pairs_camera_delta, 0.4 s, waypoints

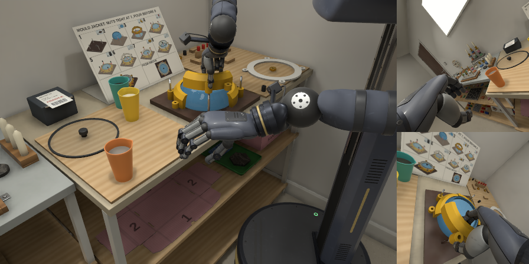R 34 -169 1046, 0 84 55, -16 -54 82, 34, tips 15 19 124, 24 69 125, 7 66 125, -10 43 56, -22 42 51. L -1 42 656, -50 71 50, 87 42 26, 44, tips 15 -18 124, 21 -76 125, 4 -77 125, -12 -77 121, -27 -78 109. Base. Camera 1396, -1 -83 -56

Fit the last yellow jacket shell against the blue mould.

R: position x=+1 y=+10 z=+8 rotation rx=-0.7 ry=-1.6 rz=-0.7 grip=-15 thumb thumb_x=+4 thumb_y=+36 thumb_z=-11 index index_x=-2 index_y=-16 index_z=-5 middle middle_x=-1 middle_y=-17 middle_z=-7 ring ring_x=+0 ring_y=+0 ring_z=+0 little little_x=+1 little_y=+0 little_z=+1 | L: position x=+0 y=+0 z=+0 grip=+1 thumb thumb_x=+0 thumb_y=+0 thumb_z=+0 index index_x=+0 index_y=+0 index_z=+0 middle middle_x=+0 middle_y=+0 middle_z=+0 ring ring_x=+0 ring_y=+0 ring_z=+0 little little_x=+0 little_y=+0 little_z=+0 | base forward=+0 left=+0 turn_left=+0.0
